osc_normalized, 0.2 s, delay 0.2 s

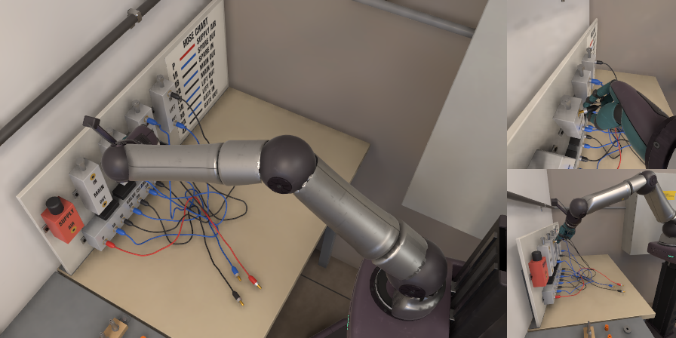R 746 -165 311, 54 -20 -82, -34 -94 0, 0, tips 11 41 123, 26 58 127, 7 45 63, -10 43 56, -22 41 51. Base. Camera 244 508 1280, 16 -57 -80, -96 -27 0

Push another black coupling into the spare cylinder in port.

[0.005, 0.004, 0.001, 0.005, -0.002, -0.005, 1.00, 0.017, 0.000, -0.003, -0.002, 0.009, 0.002, 0.000, 0.000, 0.000, 0.000, 0.000, 0.000, 0.000, 0.000, 0.000, 0.000, 0.000, 0.001]
